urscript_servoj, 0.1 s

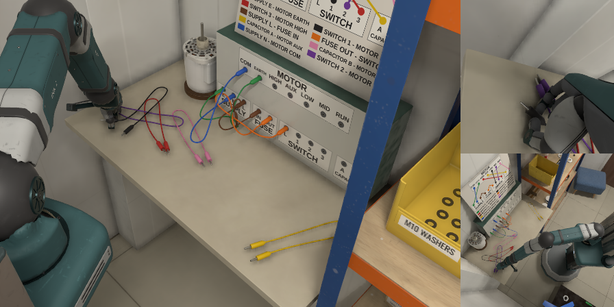R joints -17 76 75 -8 -1, 688 207 795, 1 -1 -100, 95 30 1, 0, tips 18 35 105, 19 56 106, 7 44 63. Torso joints 759. Base. Camera -258 -393 1717, 69 19 -70, 27 -96 1
servoj([-0.2961, 1.3190, 1.3034, -0.1330, -0.0121])
rq_move(254)
set_thumb([0.018, 0.035, 0.105])
set_index([0.019, 0.056, 0.106])
set_middle([0.007, 0.044, 0.063])
set_torso([0.759])
set_base([0.000, 0.000, 0.0000])

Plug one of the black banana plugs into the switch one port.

servoj([-0.2849, 1.3226, 1.3211, -0.1591, 0.2281])
rq_move(255)
set_thumb([0.018, 0.038, 0.103])
set_index([0.020, 0.052, 0.105])
set_middle([0.007, 0.045, 0.063])
set_base([0.000, 0.000, -0.0005])
